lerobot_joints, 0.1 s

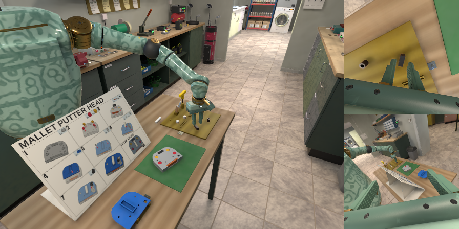R joints 3 59 27 120 -77 92 -64, 347 -283 432, 23 94 -26, 95 -28 -14, 110. L joints 56 65 -79 56 -110 74 -51, 412 593 43, 0 0 -100, -32 -95 0, 26. Torso joints 448. Base. Camera 939 -11 622, -64 53 -56, 65 76 -1
{"right_j1.pos": 3.4, "right_j2.pos": 58.6, "right_j3.pos": 27.4, "right_j4.pos": 119.8, "right_j5.pos": -76.9, "right_j6.pos": 92.4, "right_j7.pos": -64.2, "right_grip.pos": 100, "left_j1.pos": 56.0, "left_j2.pos": 65.5, "left_j3.pos": -78.7, "left_j4.pos": 55.8, "left_j5.pos": -110.4, "left_j6.pos": 74.3, "left_j7.pos": -50.9, "left_grip.pos": 23, "t1.pos": 447.8, "forward.pos": 0.0, "left.pos": 0.0, "turn_left.pos": 0.0}

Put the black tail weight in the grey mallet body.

{"right_j1.pos": 3.4, "right_j2.pos": 58.6, "right_j3.pos": 27.4, "right_j4.pos": 119.8, "right_j5.pos": -76.9, "right_j6.pos": 92.3, "right_j7.pos": -64.2, "right_grip.pos": 100, "left_j1.pos": 55.4, "left_j2.pos": 64.6, "left_j3.pos": -78.5, "left_j4.pos": 54.4, "left_j5.pos": -109.9, "left_j6.pos": 73.5, "left_j7.pos": -51.3, "left_grip.pos": 23, "t1.pos": 447.8, "forward.pos": 0.0, "left.pos": 0.0, "turn_left.pos": 0.0}
